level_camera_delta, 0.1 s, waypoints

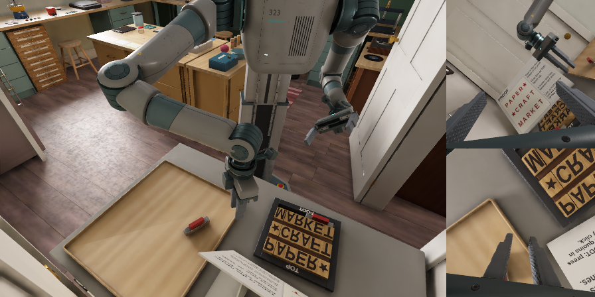R 53 592 400, 0 100 0, 28 0 -96, 30. L 352 471 607, -54 -15 -83, -67 67 32, 128. Base. Camera 1530, 1 66 75, 100 -2 0

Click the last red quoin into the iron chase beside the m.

R422523497500476500500 B500500501
